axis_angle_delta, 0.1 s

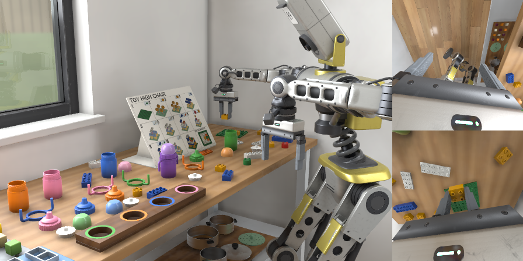R 252 -638 113, 0 1 -100, 80 -60 -1, 31. L 310 290 173, 0 0 -100, 50 -87 0, 110. Base. Camera 744 1436 545, -16 -96 -23, -99 17 0

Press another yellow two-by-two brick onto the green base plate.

right position: -0.4 -4.5 -2.4; rotation: -0.27 0.01 0.96 1.8; gripper: 0.1
left position: 0.0 0.0 0.0
base: 0.0 0.0 0.0
